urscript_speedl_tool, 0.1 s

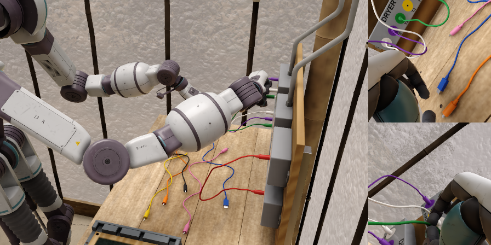R 292 611 1168, 50 76 41, 19 -56 81, 0, tips 24 47 133, 28 66 135, 9 54 84. L 79 824 1382, 22 94 28, -88 6 47, 11, tips 24 -36 133, 26 -80 135, 9 -54 93. Base. Camera 872, 0 52 85, 100 0 0

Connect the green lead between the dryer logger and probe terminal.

speedl(in_tool([-0.038, -0.018, 0.013, 0.00, 0.00, 0.00]), a=5) # right
rq_move(255) # right
set_thumb([0.000, 0.000, 0.000]) # right
set_index([0.000, 0.000, 0.000]) # right
set_middle([0.000, 0.000, -0.019]) # right
speedl(in_tool([0.000, 0.000, 0.000, 0.00, 0.00, 0.00]), a=5) # left
rq_move(231) # left
set_thumb([0.000, 0.000, 0.000]) # left
set_index([0.000, 0.000, 0.000]) # left
set_middle([0.000, 0.000, 0.000]) # left
set_base([0.000, 0.000, 0.00])
